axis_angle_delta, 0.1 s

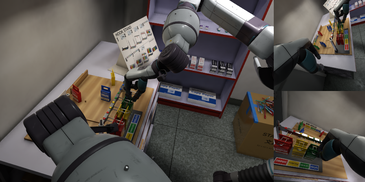R 640 -30 187, 10 6 -99, 97 -21 8, 0, tips 21 49 154, 24 70 155, 9 55 79. L 711 332 252, 0 0 -100, -57 82 0, 11, tips 21 -36 153, 23 -81 155, 9 -54 93. Base. Camera 482 660 756, 16 -78 -60, -96 -26 8

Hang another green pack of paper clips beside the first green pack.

right position: 0.3 -0.2 2.0; rotation: 0.00 0.00 1.00 1.0; gripper: 0.1; thumb: 0.0 -0.6 0.0; index: -0.1 0.6 0.0; middle: 0.0 0.0 0.1
left position: 0.0 0.0 0.0; gripper: 1.2; thumb: 0.0 0.0 0.0; index: 0.0 0.0 0.0; middle: 0.0 0.0 0.0
base: 0.0 0.0 0.0
